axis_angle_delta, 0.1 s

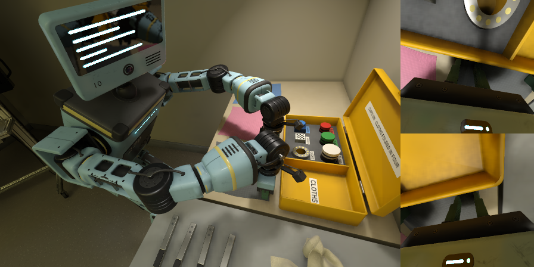R 663 -97 813, -1 1 -100, -1 -100 -1, 30. L 663 83 813, 0 0 -100, 2 -100 0, 30. Base. Camera 675 -483 1397, -37 68 -63, 92 35 -16

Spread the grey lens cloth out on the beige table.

right position: 0.0 0.3 -0.2; rotation: 0.68 0.73 0.00 0.5; gripper: 2.5
left position: 0.1 -0.2 -0.1; rotation: 0.37 0.69 -0.63 0.1; gripper: 2.4
base: 0.0 0.0 0.0
